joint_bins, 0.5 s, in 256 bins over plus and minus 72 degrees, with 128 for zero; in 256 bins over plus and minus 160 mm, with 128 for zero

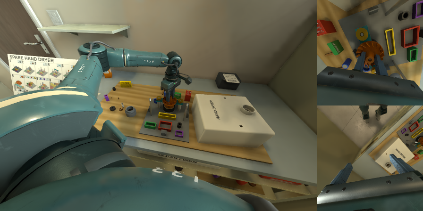R joints 153 27 -120 86 -37 100 -132, 392 -141 434, 0 0 -100, 0 100 0, 110. L joints 99 58 -105 95 -86 83 -54, 484 322 106, 1 1 -100, -100 0 -1, 28. Torso joints 498. Base. Head 42 43. Camera 91 56 484, 54 49 -68, 67 -74 0

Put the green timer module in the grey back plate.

128 128 128 128 128 128 128 255 130 111 128 94 136 132 135 80 127 128 128 128 128 128
